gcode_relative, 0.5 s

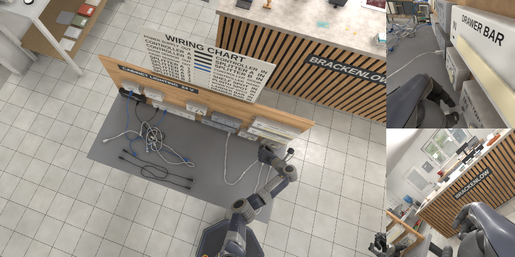R 400 -445 181, 34 93 -14, 94 -34 0, 18, tips 17 24 106, 17 71 108, 7 43 75, -10 40 66, -21 39 59. L 695 123 75, 63 3 -78, 5 -100 0, 0, tips 15 -37 124, 16 -59 125, 6 -45 62, -10 -44 56, -22 -42 50. Base. Camera 249 405 1402, 30 10 -95, 34 -94 0

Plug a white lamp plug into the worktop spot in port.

T1 G91 G1 X0.0 Y0.0 Z0.0 A0.0 B0.0 C0.0 S18.8
T2 G91 G1 X-0.1 Y-2.1 Z-1.0 A0.0 B-0.5 C4.7 S0.0
